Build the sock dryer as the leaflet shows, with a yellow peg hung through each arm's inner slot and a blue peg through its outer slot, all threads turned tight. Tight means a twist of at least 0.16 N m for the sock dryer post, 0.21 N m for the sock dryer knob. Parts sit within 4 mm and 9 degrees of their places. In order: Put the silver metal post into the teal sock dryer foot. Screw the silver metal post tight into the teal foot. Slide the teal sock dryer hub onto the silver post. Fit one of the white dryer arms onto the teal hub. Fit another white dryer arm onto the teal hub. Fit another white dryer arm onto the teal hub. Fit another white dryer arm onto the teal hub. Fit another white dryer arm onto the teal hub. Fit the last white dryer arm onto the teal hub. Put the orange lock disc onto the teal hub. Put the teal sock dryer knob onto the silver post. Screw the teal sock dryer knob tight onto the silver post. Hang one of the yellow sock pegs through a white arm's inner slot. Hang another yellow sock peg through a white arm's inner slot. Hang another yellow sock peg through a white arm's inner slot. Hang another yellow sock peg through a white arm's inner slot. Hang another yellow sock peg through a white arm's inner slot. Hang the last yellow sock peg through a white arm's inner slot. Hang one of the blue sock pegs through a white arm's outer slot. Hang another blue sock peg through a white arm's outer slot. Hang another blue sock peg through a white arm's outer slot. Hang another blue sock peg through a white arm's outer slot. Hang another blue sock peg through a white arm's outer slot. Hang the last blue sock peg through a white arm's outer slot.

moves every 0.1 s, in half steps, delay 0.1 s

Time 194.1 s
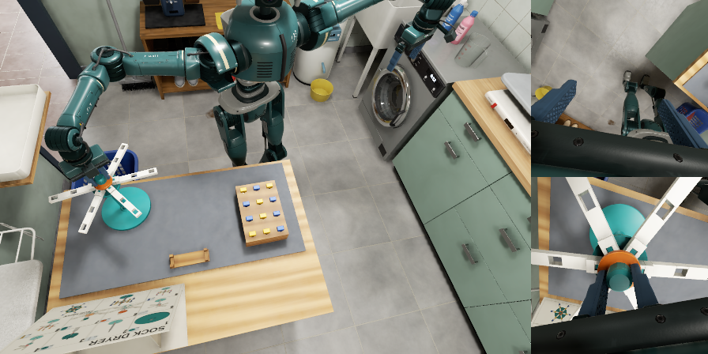C560 R387709364500600500581500558030e394657439 L631656458500600500419500441110e630628529

R500500500500526500500
hold
hold
R500500500500498500510
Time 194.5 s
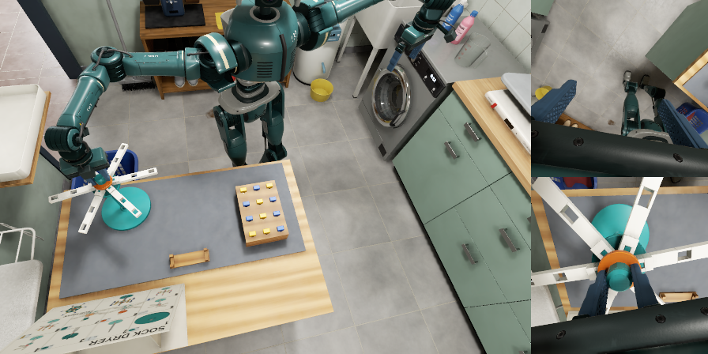C560 R387709364500600500592500540030e394657439 L631656458500600500419500441110e630628529

hold
hold
hold
R500500500499498498500
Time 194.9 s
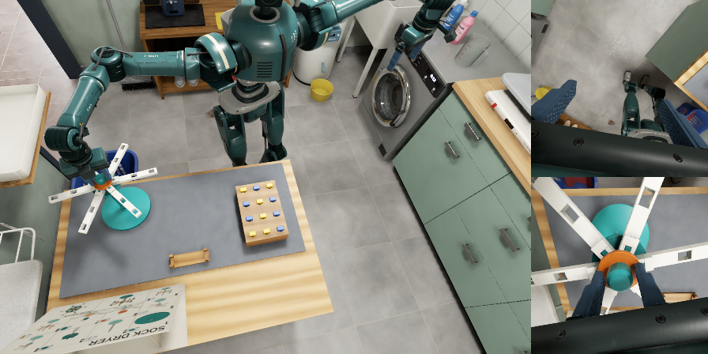C560 R387709364500600500591500541040e394657439 L631656458500600500419500441110e630628529

R500500500499466498500
R500500500500426500500
R500500500500406500500e500504500
R500500500500402500500
